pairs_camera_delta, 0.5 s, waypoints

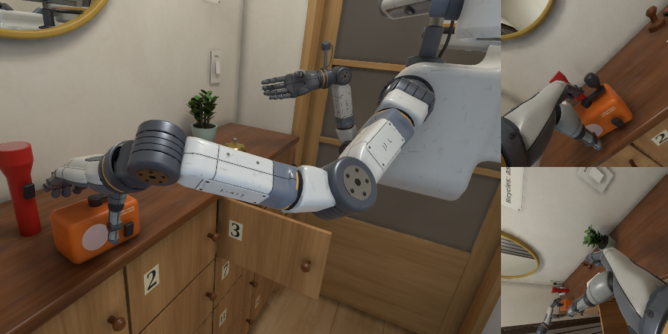R 90 -264 926, -62 22 -75, -76 7 65, 96, tips 15 -12 123, 21 106 124, 4 106 125, -13 107 122, -28 104 102. L -253 71 492, -41 78 47, 72 60 -35, 96, tips 15 12 123, 21 -106 124, 4 -106 125, -13 -107 122, -28 -104 102. Camera 1245, 8 -93 -37

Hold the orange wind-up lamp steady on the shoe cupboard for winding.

R: position x=+0 y=+0 z=+0 | L: position x=-8 y=+25 z=+13 rotation rx=-0.3 ry=-0.5 rz=+0.0 thumb thumb_x=+0 thumb_y=+0 thumb_z=+0 index index_x=+0 index_y=+0 index_z=+0 middle middle_x=+0 middle_y=+0 middle_z=+0
